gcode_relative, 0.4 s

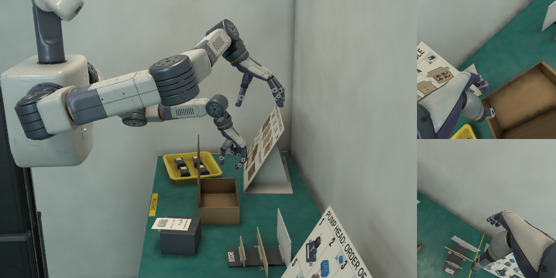R 625 23 472, 0 0 -100, 100 0 0, 96, tips 15 -12 123, 21 106 124, 4 106 125, -13 107 122, -28 104 102. L 563 368 154, -29 0 -96, -96 2 29, 42, tips 15 -19 125, 24 -75 125, 6 -75 125, -10 -40 66, -21 -39 59. Base. Camera 438 -1451 846, 2 95 -31, 100 -3 -2

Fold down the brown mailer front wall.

T2 G91 G1 X19.1 Y-10.8 Z-52.4 A0.3 B2.9 C-0.1 S41.8
